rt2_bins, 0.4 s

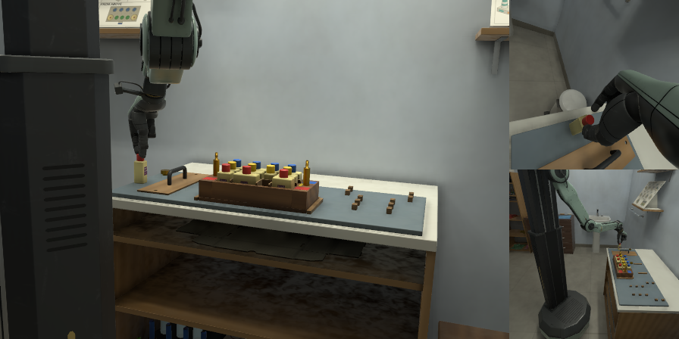R 275 646 105, 0 0 -100, 15 99 0, 18, tips 20 30 149, 20 82 150, 8 52 90, -13 48 79. Base. Camera -251 -663 327, 56 80 -19, 82 -57 3

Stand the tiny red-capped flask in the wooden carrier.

0 128 128 121 128 128 128 215 128 128 128 128 128 128 128 128 128 128 128 128 128 128 128
